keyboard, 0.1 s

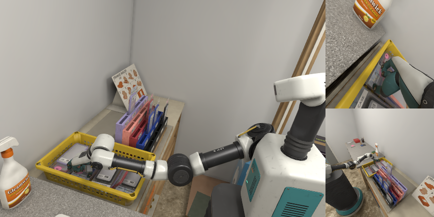R -256 738 726, 4 99 16, -99 2 15, 39, tips 16 21 123, 21 42 63, 4 107 126, -10 38 59, -21 38 54. Base. Camera 1650, 6 45 89, 99 -13 0

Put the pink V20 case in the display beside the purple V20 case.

> a1 r3 w1 k1 j1 x15
